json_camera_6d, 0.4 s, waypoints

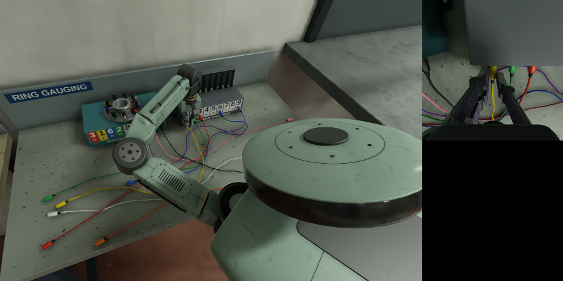R -100 -79 1023, -9 64 76, 92 -25 31, 13. Base. Camera 792, 8 -64 -76
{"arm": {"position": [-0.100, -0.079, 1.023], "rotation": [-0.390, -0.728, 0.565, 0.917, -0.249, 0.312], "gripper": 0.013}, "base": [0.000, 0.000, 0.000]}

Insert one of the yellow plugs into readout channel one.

{"arm": {"position": [-0.106, -0.091, 1.032], "rotation": [-0.389, -0.733, 0.558, 0.917, -0.248, 0.314], "gripper": 0.000}, "base": [0.000, 0.000, 0.000]}
